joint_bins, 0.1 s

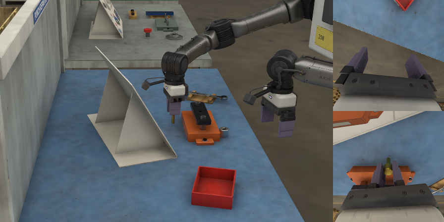R joints 70 13 -78 60 70 -86 46, 641 -84 65, 0 0 -100, -2 -100 0, 21. L joints 72 64 -71 106 83 -95 41, 491 369 191, 0 0 -100, 0 -100 0, 94. Torso joints 384. Base. Camera 1174 1531 787, -27 -88 -39, -96 29 2

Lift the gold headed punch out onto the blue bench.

127 127 128 127 127 129 127 0 128 128 128 128 128 128 128 255 128 128 128 128
